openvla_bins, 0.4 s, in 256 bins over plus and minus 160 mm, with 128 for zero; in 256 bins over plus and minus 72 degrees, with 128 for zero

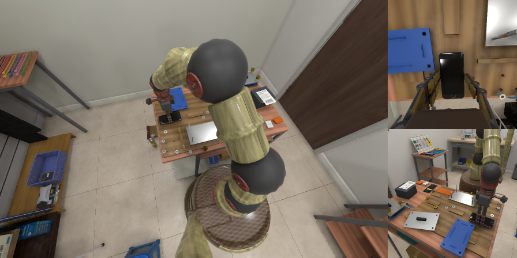R -150 -78 852, 0 47 88, 27 85 -45, 65. Camera 760, 0 -47 -88

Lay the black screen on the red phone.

128 129 129 128 128 128 155
